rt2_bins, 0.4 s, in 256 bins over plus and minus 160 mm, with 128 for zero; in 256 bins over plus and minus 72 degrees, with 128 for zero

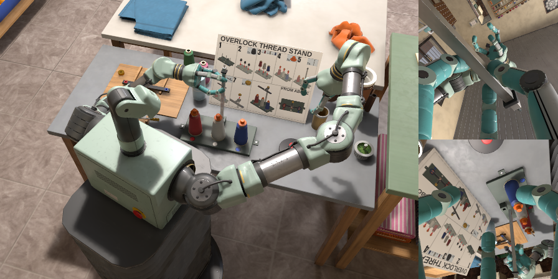R 568 -312 304, -5 29 -96, -78 59 22, 67, tips 0 -41 147, 36 21 147, -36 21 147. L 520 22 254, 26 -96 0, 96 26 0, 25, tips 0 8 148, 22 -18 149, -23 -12 148. Base. Camera -373 -507 1321, 49 32 -81, 54 -84 -1

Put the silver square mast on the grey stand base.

0 128 128 128 128 128 128 134 128 128 128 128 128 128 128 128 128 127 129 127 132 119 132 236 128 128 128 128 128 128 128 128 128 128 128 128
